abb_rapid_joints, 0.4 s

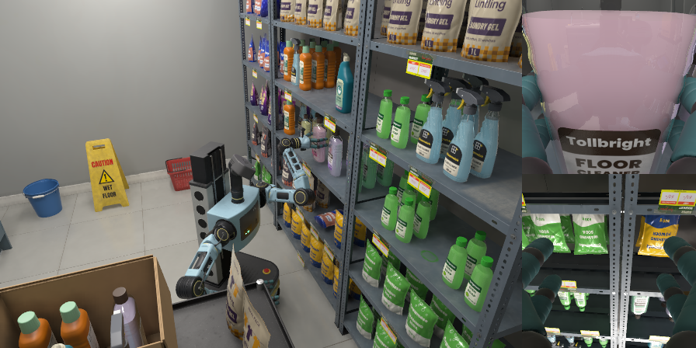R joints 45 82 -120 126 -110 -56 59, 329 -173 432, 77 64 0, -64 77 0, 89, tips 18 -53 131, 19 52 131, -19 53 131, -19 -53 131. L joints 95 -10 25 130 127 97 -140, 319 495 983, 68 73 0, 73 -68 0, 83, tips 19 50 132, 19 -49 133, -19 -50 133, -19 52 133. Torso joints 232. Camera 918 -1348 1772, -42 78 -46, 89 46 -4
T_ROB_R: MoveAbsJ [45.2,81.7,-119.5,126.5,-109.7,-56.3,58.9], vmax, fine, tool0;
T_ROB_R: g_MoveTo 89.1;
T_ROB_R: Set_thumb [18.5,-53.0,131.3];
T_ROB_R: Set_index [18.6,52.3,131.3];
T_ROB_R: Set_middle [-18.6,52.7,131.5];
T_ROB_R: Set_ring [-18.6,-52.7,131.3];
T_ROB_L: MoveAbsJ [95.4,-10.3,24.8,129.9,127.4,97.0,-139.8], vmax, fine, tool0;
T_ROB_L: g_MoveTo 82.8;
T_ROB_L: Set_thumb [18.5,50.2,132.4];
T_ROB_L: Set_index [18.6,-48.9,132.9];
T_ROB_L: Set_middle [-18.6,-50.3,132.7];
T_ROB_L: Set_ring [-18.6,51.7,133.0];
Set_torso [232.1];

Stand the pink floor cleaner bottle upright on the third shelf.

T_ROB_R: MoveAbsJ [45.2,81.6,-119.5,126.4,-109.8,-56.4,58.9], vmax, fine, tool0;
T_ROB_R: Set_thumb [18.5,-52.3,130.9];
T_ROB_R: Set_index [18.6,52.7,131.3];
T_ROB_R: Set_middle [-18.6,52.5,131.4];
T_ROB_R: Set_ring [-18.6,-52.5,131.2];
T_ROB_L: MoveAbsJ [93.1,-10.3,28.5,131.0,131.3,95.4,-140.6], vmax, fine, tool0;
T_ROB_L: g_MoveTo 67.6;
T_ROB_L: Set_thumb [18.7,25.8,133.1];
T_ROB_L: Set_index [18.6,-12.0,129.1];
T_ROB_L: Set_middle [-18.6,-11.1,128.8];
T_ROB_L: Set_ring [-18.6,12.8,131.0];
